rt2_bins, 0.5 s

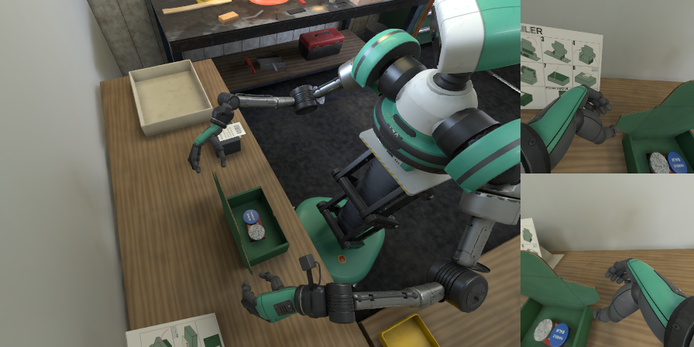R 627 -193 181, 7 69 -72, 99 -12 -3, 68, tips 15 5 125, 21 88 125, 4 88 125, -12 88 122, -27 90 109. L 623 194 182, 13 -69 -71, -98 -21 2, 30, tips 15 -24 124, 21 -69 126, 4 -70 126, -12 -70 121, -27 -72 109. Base. Camera 681 318 867, -24 -51 -83, -92 38 3

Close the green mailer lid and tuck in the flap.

0 127 140 128 127 127 127 99 128 131 128 128 124 128 128 124 128 128 124 128 128 125 128 128 115 128 128 128 126 204 128 124 128 128 132 128 128 133 127 128 132 128 128 132 128 128 128 128
